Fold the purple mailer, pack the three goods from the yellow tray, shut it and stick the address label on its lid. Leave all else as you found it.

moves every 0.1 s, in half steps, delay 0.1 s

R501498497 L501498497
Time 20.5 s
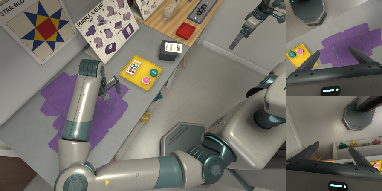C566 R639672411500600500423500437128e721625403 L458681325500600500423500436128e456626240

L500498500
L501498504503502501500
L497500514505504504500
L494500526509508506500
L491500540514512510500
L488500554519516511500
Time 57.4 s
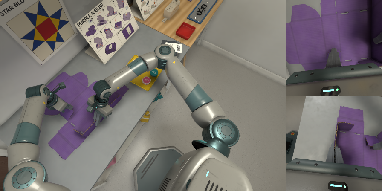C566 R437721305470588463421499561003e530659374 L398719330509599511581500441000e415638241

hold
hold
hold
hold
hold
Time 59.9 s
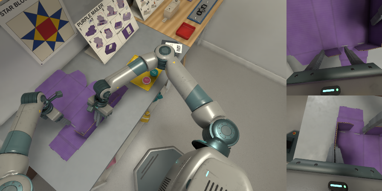C566 R438721305472588461419501559003e530659374 L391717312499600501580502440086e411629230

L557468459486500483500
L560478457
L560488457
L555500460498500497500
L549512465501500502500
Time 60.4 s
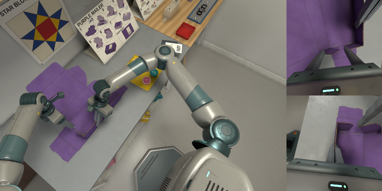C566 R438721304473588461419501558003e530659374 L401710305504600497580495440085e410624224

L540518470503500505500
L533522478503500505500e497490481
L527522487e499496491
L523522494502500499500
hold
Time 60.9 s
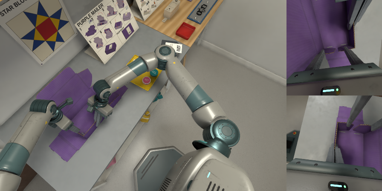C566 R438721304472588461419500559003e530659374 L408711300499600500580501440084e410619218

hold
L506514498498500497500
hold
hold
hold
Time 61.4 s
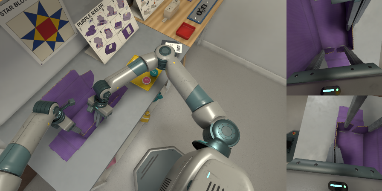C566 R438721304472588461419500559003e530659374 L409711300498600501580502440084e410619218

R496500505502504499540 L506518498
R497496507502504499540 L504524499
R506468513502504499540 L504524499
R518438524500502500527
R531414539504494502500
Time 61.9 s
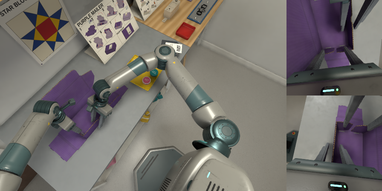C566 R438721305472588462420500560060e530659374 L410711300498600500580501440084e410619218

R542412551507482503500
R551432555512462507500
R557460556518446509500
R560482556522434512500
R561494555525428512500e535490513 L504524499
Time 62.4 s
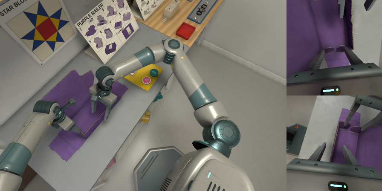C566 R446706315474589463412494547070e538652378 L410711300498600500580501440084e410619218

R561498555525426512500
R561500555525424512500
R561500558525424512500
R561500558525424512500
R561500558527426511500
